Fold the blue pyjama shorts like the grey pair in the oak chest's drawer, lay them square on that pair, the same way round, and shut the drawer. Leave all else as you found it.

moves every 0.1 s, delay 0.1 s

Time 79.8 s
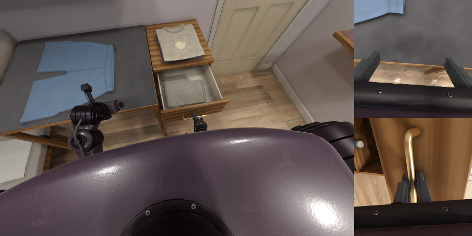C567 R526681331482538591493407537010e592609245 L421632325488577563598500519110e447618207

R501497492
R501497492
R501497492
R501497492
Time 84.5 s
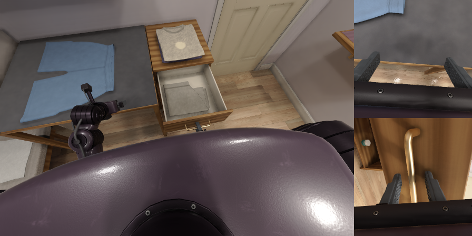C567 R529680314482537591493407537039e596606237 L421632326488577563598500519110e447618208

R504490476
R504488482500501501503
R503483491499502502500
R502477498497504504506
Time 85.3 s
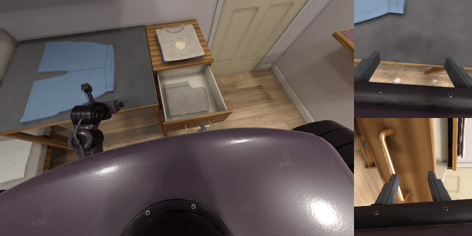C567 R532662307486541590506410542049e605596234 L421632325488577563598500519110e447618208

R504471506496506507500
R503478508496507508504
R502483509495508508500
R502484511495508509500
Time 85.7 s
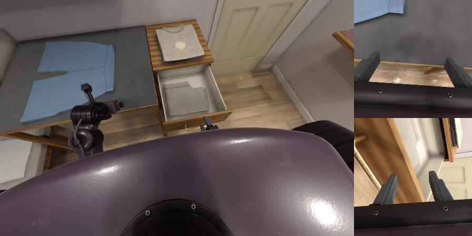C567 R534651310490546588521414547053e608593234 L421632325488577563598500519110e447618208

R500486514495508509500e501501507
R499487516495508509504e499504508
R499488517494508509500
R498489517494508509500
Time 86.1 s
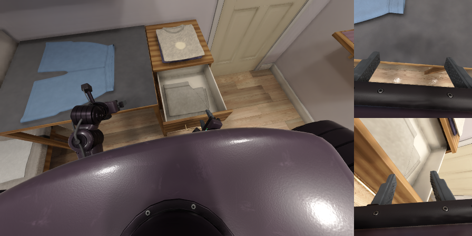C567 R534645317494552585538423551057e608595237 L421632325488577563598500519110e447618208

R498490518495508509500
R498491518495508510504
R499491517494509510500
R499492515494509509500
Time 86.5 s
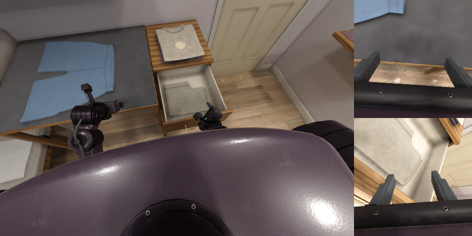C567 R534641325496559581556434551061e605598240 L421632325488577563598500519110e447618208

R498493515494508509500
R498493514494508509500
R499493513494508509500
R499493513495508510500
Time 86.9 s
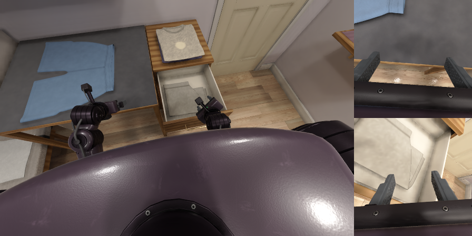C567 R533639332498566575570448548061e602601243 L421632325488577563598500519110e447618208

R499493513495508510500
R498494513495508509500
R498494512495507508500
R498494511495507509500
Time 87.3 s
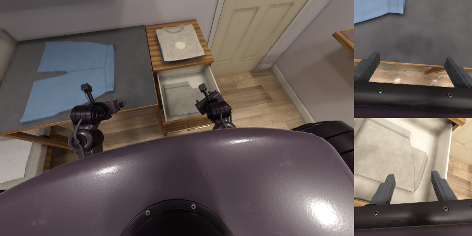C567 R533636338497571570583462542061e597605241 L421632325488577563598500519110e447618208

R499495510495507509500
R499496510495507508500
R498496510495507507500
R498496511495507508500
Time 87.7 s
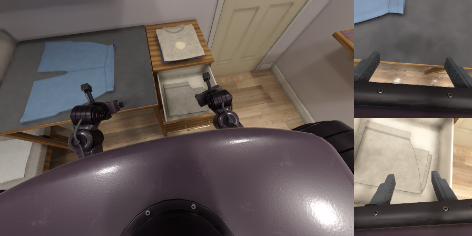C567 R533634344495576565591477535061e581614235 L421632325488577563598500519110e447618208

R498497510496506508500
R498498508496506507500
R499498507496506506500
R500498508496506506500
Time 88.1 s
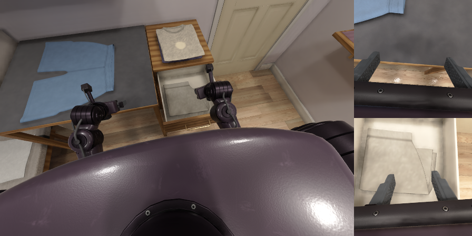C567 R532633348492580560596489527061e565618236 L421632325488577563598500519110e447618208

R499498508497505506500
R499498507497505505500
R499499503498503503500
hold
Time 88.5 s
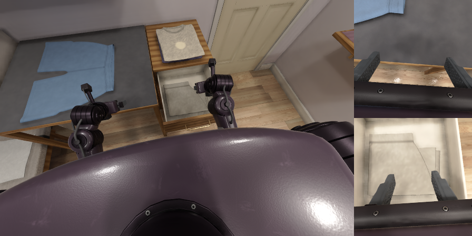C567 R532633351490582557598499520061e557620239 L421632325488577563598500519110e447618207

hold
hold
hold
R500500500
hold
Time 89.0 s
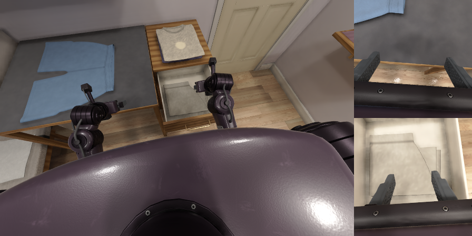C567 R531633351489582556598499520061e557620239 L421632325488577563598500519110e447618207

hold
hold
B501502500
B505506500
R500500499 B509511500
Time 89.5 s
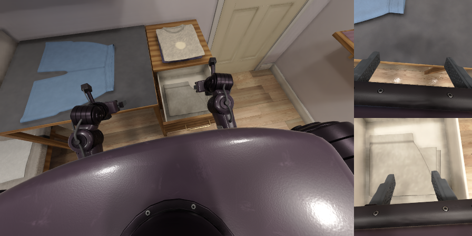C567 R531633352489582557598499520061e555620239 L420632325488577563598500519110e446618208

B514516500
B518521500
B522526501
R499499499 B525531501
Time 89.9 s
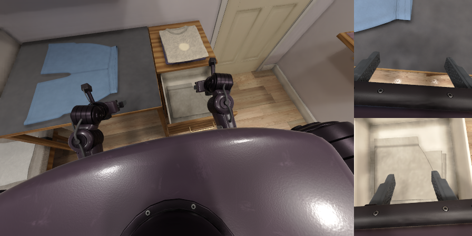C567 R531633352489582557598499520061e554620240 L420632325488577563598500519110e445618209

B529535501
B532539501
B535543501
B537546500
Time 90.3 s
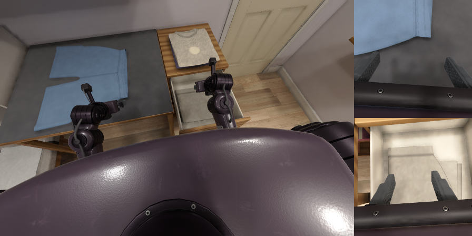C567 R531633352489582557598499520061e553620240 L420632325488577563598500519110e444618209

B540548500
B542550501
B543553501
B544554501
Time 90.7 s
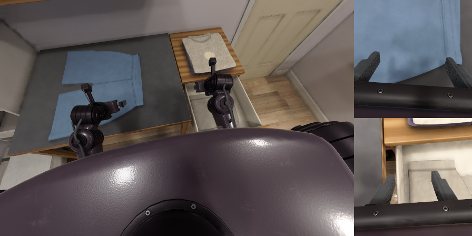C567 R531633352489582557598499520061e553620240 L421632325488577563598500519110e443618209

B545555501
B545555501
B545555501
B545554501
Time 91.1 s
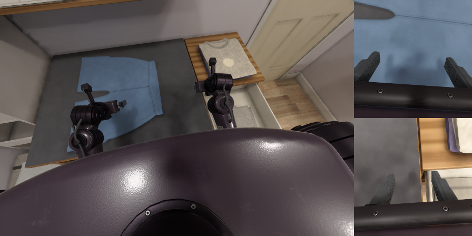C567 R532633351489582556598499520061e553620240 L421632325488577563598500519110e444618209

B544553501
B542552501
B541549501
B539546501
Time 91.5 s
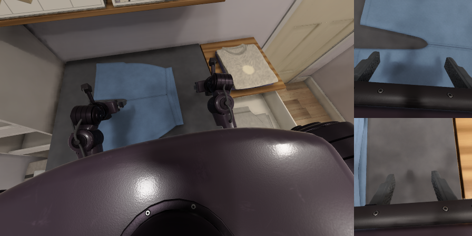C567 R532633351490582556598499520061e554620240 L421632325488577563598500519110e445618209

B536544501
B533541501
B530536501
L501499499 B526532500
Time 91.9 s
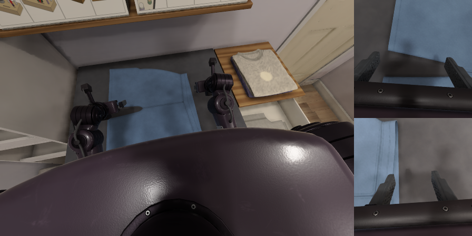C567 R532633351490582556598499520061e555620239 L421632325488577563598500519110e446618208

B522528500
B519523500
R501499499500500501500 B515518501
B511513500
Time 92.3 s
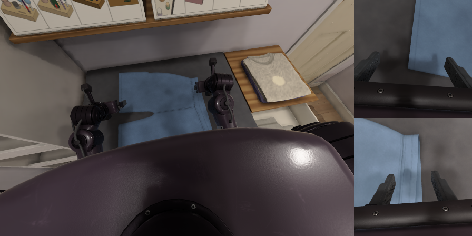C567 R532633351490582557598499520061e555620238 L421632325488577563598500519110e447618208

B506508500
hold
hold
hold
